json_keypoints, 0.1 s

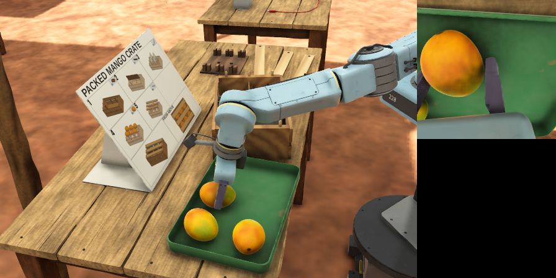R 802 112 41, 19 -8 -98, -43 -90 -1, 72. Camera 1093 902 708, -27 -80 -54, -94 35 -4
{"arm": {"points": [778.9, 121.2, 158.3, 821.6, 153.0, 41.4, 781.9, 70.1, 40.5]}}

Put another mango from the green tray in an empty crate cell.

{"arm": {"points": [780.4, 123.7, 158.5, 823.1, 155.5, 41.6, 783.5, 72.6, 40.6]}}
